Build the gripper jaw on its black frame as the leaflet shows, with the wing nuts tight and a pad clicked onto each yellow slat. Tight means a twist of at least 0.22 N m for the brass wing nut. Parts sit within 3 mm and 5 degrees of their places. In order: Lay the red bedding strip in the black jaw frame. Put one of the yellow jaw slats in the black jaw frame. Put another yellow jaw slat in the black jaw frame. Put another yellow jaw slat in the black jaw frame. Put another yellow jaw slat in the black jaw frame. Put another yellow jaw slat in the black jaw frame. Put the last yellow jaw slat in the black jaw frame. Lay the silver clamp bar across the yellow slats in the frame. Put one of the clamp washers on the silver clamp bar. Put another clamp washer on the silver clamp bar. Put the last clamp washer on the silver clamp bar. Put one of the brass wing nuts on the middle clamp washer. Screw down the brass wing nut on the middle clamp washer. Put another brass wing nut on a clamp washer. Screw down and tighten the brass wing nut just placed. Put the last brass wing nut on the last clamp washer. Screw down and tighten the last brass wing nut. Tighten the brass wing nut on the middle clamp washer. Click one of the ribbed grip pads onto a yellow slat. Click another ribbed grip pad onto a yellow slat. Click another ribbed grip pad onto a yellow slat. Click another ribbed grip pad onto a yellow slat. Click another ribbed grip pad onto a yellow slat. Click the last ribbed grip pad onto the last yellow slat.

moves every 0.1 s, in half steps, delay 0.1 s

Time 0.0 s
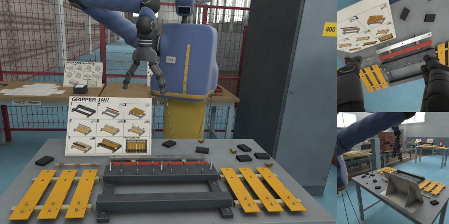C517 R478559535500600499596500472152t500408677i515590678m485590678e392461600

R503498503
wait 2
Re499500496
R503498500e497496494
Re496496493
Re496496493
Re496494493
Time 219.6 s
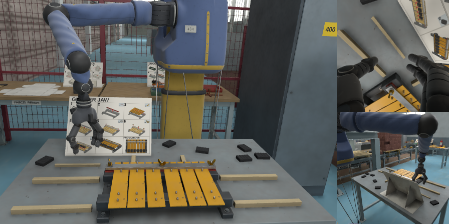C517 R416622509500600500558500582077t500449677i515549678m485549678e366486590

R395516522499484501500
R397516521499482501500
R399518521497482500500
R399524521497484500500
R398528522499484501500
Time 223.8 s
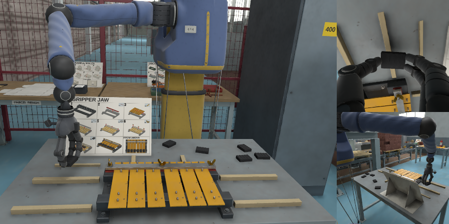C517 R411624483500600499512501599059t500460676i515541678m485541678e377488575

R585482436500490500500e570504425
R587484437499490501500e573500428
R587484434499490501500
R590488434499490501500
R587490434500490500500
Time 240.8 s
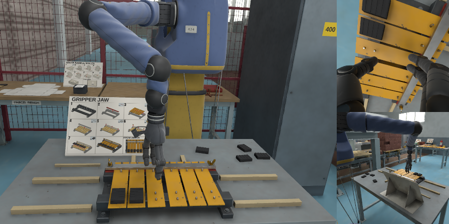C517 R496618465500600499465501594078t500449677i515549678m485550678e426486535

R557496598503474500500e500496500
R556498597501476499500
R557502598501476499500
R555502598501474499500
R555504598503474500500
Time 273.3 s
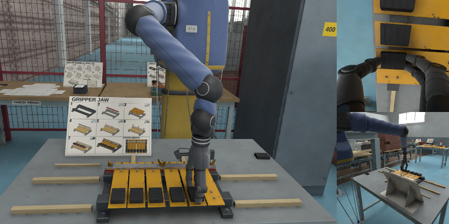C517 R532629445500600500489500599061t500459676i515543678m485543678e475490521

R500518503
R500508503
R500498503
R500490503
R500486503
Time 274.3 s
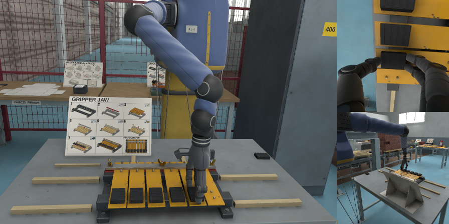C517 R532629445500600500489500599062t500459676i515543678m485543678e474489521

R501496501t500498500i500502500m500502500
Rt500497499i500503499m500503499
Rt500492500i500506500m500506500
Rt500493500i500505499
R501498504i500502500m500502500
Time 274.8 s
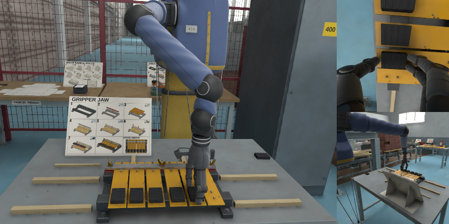C517 R532628444500600500489500599074t500452676i515549679m485549678e474489521

hold
Ri500499500
R501496504
hold
R501496504
R501496504
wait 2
R500482503
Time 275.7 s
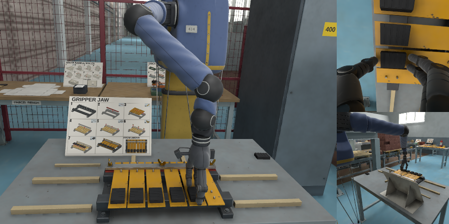C517 R532628445500600500489500599078t500449676i515550678m485550678e474489521

R503466506
R515460518500492500500
R532464538500484500500e507470496
R552470558500478500500e509472497
R565478574500472500500e513482496
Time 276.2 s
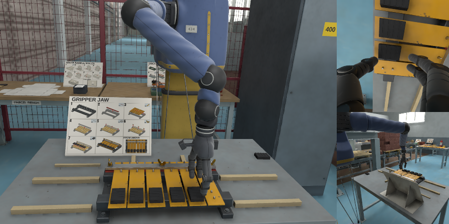C517 R537621450500600499481501598078t500449676i515550678m485550678e472483521

R572486584500470500500e518486496
R574490584500470500500
R573496585503468500500
R572498584503468500500
R573498583501470499500
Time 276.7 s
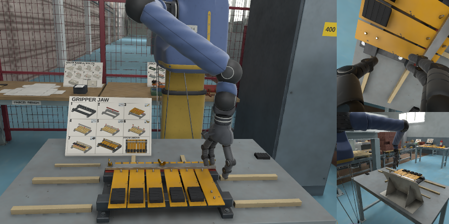C517 R556619471500600499454500589078t500449676i515550678m485550678e475477521

R576500585500470500500
R574502584500470500500
R576504585500470500500e555502499
R573506585501468499500e558498499
R573506585501468499500e559502500
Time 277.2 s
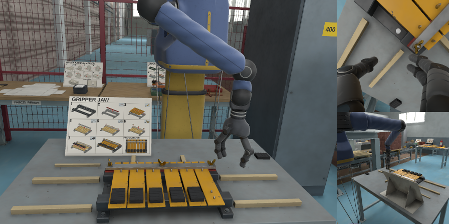C517 R576620494500600499431501572078t500449676i515550678m485550678e487476520

R572506584500470500500
R573510585500470500500
R572510584500470500500
R573510585500470500500
R574510584500470500500
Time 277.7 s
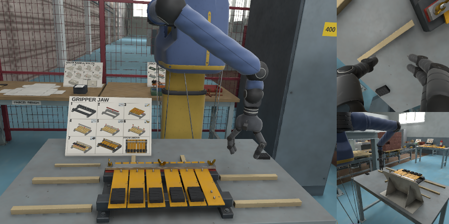C517 R595623516500600499413500550078t500449676i515550678m485550678e504476521

R573512583501468499500
R572516584501468499500e579510517
R572518584500470500500e583512522
R572520584500470500500
R572522581500470500500
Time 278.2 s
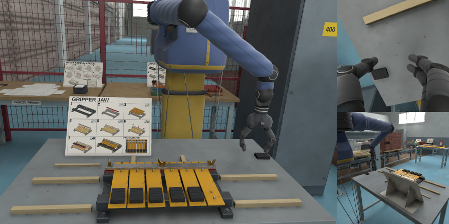C517 R615628537500600499403500523078t500449676i515550678m485550678e525479525

R570526580500470500500e573544529
R565528574499472499500e554564526
R549534558499476499500e532572521
R532532538499482499500e520568517
R515520521500490500500e507544510
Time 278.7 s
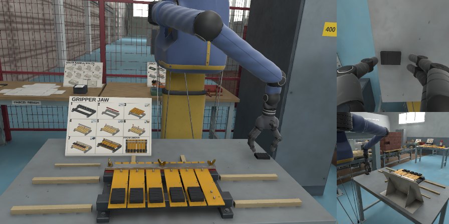C517 R631636555500600499400500497078t500449676i515550678m485550678e542491532

hold
hold
hold
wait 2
R500498500
hold
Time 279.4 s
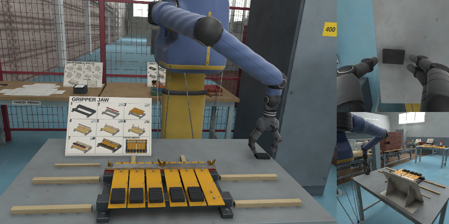C517 R632638557500600499400500495078t500449676i515550678m485550678e543497533

R500498500
hold
hold
hold
R500508503
R501518501
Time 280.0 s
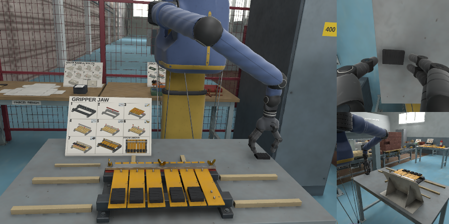C517 R632638556500600499400500495078t500449676i515550678m485550678e543496533

R501526501
R501526501t500504500i500496500m500496500
R500516503t500505500i500495500m500495500
R500506503t500505500i500495500m500495500
Rt500505500i500495500m500495500
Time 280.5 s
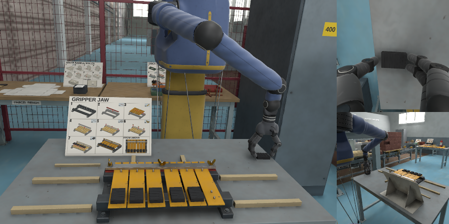C517 R632644556500600499400500495073t500452676i515547678m485547678e544501535

Rt500505500i500495500m500495500
Rt500505500i500495500m500495500
Rt500505499i500496499m500496499
Rt500517497i500487498m500487498
Rt500529492i500478495m500478495
Rt500532490i500475494m500475494
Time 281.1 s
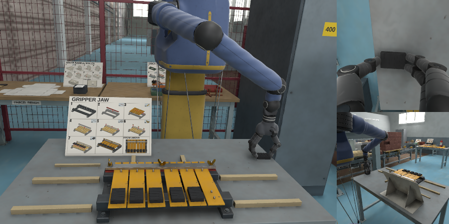C517 R632644556500600499400500495062t500458676i515542678m485542678e544501535

Rt500533490i500473494m500473494
R499496501i500473494m500473494
R497484500
R496470496500504500500
R483460480500512500500
R468456459500520500500
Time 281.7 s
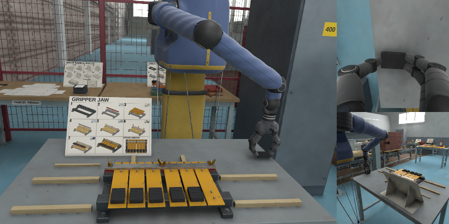C517 R632641556500600499400500496059t500460676i515541678m485541678e543499534

R452458437500528500500
R443462425500532500500
R437466419500532500500
R437470419500532500500
R437474419500532500500
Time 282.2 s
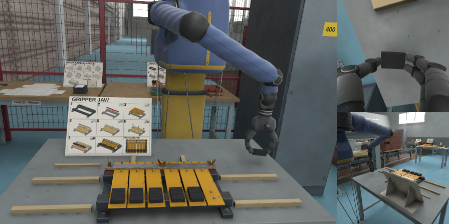C517 R619631539500600499402501521059t500460676i515541678m485541678e525493527

R438476418500534500500
R438478418500534500500e435484485
R437480416500532500500e438486488
R437480416499532501500
R437480416499532501500
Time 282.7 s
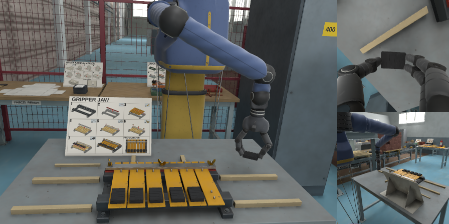C517 R602625516501600499413501549059t500460676i515541678m485541678e506489522

R438482418500532500500
R437484416500532500500
R437486416499534501500
R437486416499534501500
R437486416499532501500
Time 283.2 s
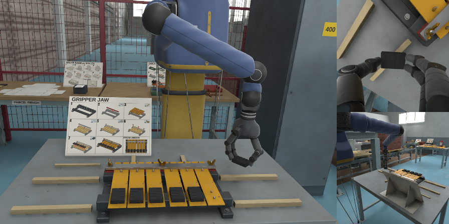C517 R584621493500600499432501573059t500460676i515541678m485541678e490487521

R437488416500532500500
R437490416500532500500
R436492415499534501500
R437494416497532500500e490504499
R437498416497532500500
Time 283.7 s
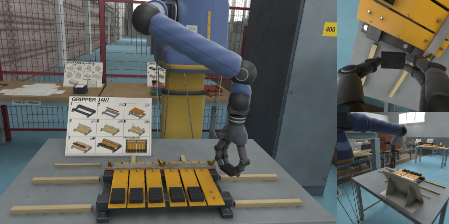C517 R566619470500600500458500591059t500460676i515541678m485541678e481488521

R440502419497532500500
R441508423499532501500
R455518440499526501500
R471524462499518501500
R487516484497510500500
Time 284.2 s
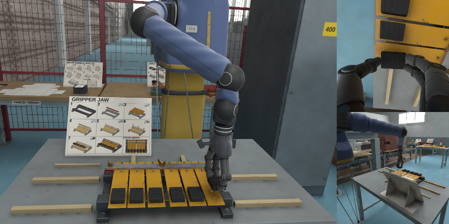C517 R550621449500600499485501599059t500460676i515541678m485541678e481491521

hold
hold
R501496504
hold
hold
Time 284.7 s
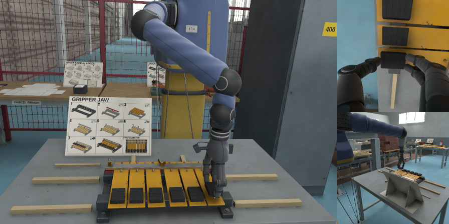C517 R548624446500600498489502599060t500459676i515542678m485542678e480493522

hold
R504496504
hold
R501496504
hold
hold
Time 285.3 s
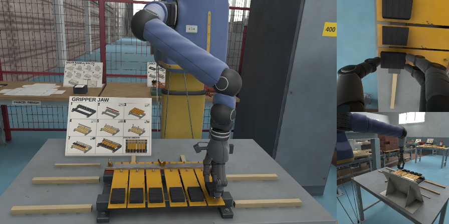C517 R548624446500600498489502599061t500458676i515542678m485542678e481493522

R501506501501500501500
R500514503
R501516504
R501514504500500500500
R501514504
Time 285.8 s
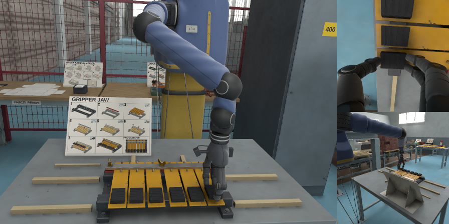C517 R548627446499600499489501599061t500458676i515542678m485542678e482495522

R500514503
R500516503
R500524503
R500524503
R500520503
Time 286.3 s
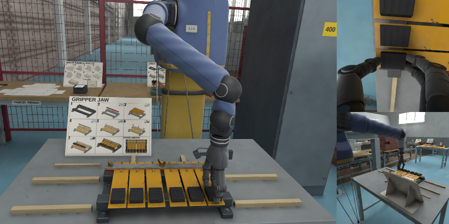C517 R548629447500600499489501599061t500459676i515542678m485542678e484497522

R500512503
R500504503
R500494503
R500488503
R500488503
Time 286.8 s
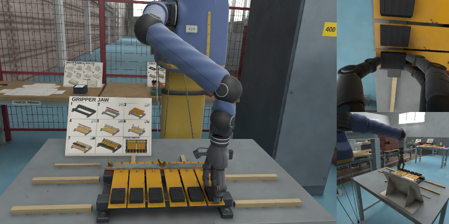C517 R548629446499600500489500599061t500459676i515542678m485542678e484497522

hold
hold
R501492501t500517497i500486498m500486498
R501494501500500500500t500501500i500500501m500500501
Rt500499500i500501500m500501500
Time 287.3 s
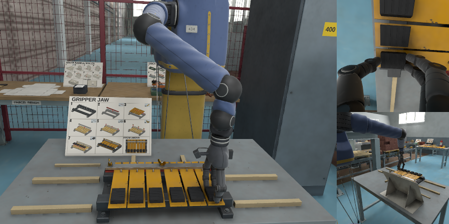C517 R548629447499600500489500599062t500458676i515543679m485543678e483497522

R501496501t500498500i500502500m500502500
R500498503t500497499i500503499m500503499
Rt500493499i500506499m500506499
Rt500493500
Ri500502500m500502500
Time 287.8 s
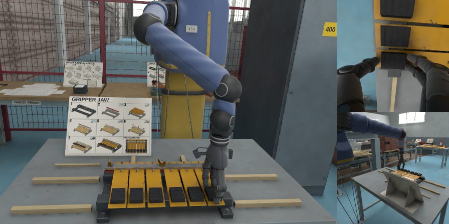C517 R548628446500600500489500599074t500452676i515549678m485549678e483497522

R503494503t500498501
R503480503
R501464504
R498452516
R497444528
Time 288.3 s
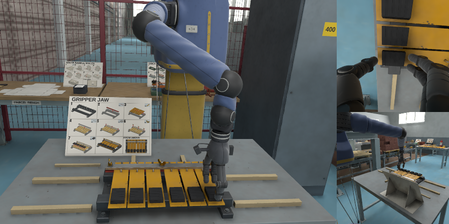C517 R548624447500600499489500599078t500449677i515549678m485549678e482494522

R497430540
R497418548
R497412554e456448501
R497408554e466428500
R495410552e472420503
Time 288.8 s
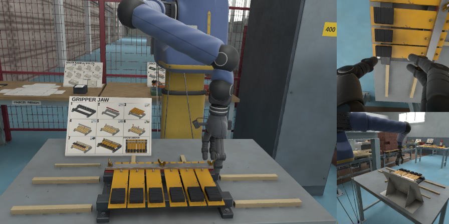C517 R547604458500600499489501599078t500449677i515549678m485549678e468482522

R497416551e472434505
R497430542e480444506
R498446533e496446504
R500468517e504464501
hold
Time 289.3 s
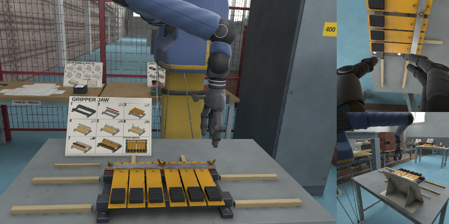C517 R546586469500600499489501599078t500449677i515549678m485549678e460463523

hold
hold
hold
hold
hold
R503496503
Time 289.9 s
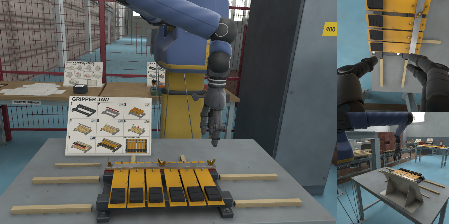C517 R545586469500600500489500599078t500449677i515549678m485549678e460461523

hold
hold
hold
hold
hold
hold
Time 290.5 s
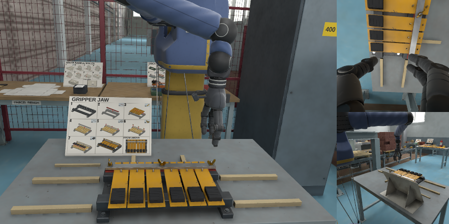C517 R546586469500600500489500599078t500449677i515549678m485549678e460461523

hold
hold
hold
hold
hold
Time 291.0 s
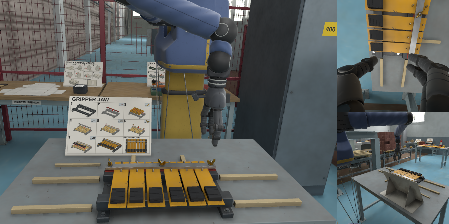C517 R546586469500600500489500599078t500449677i515549678m485549678e460461523

done
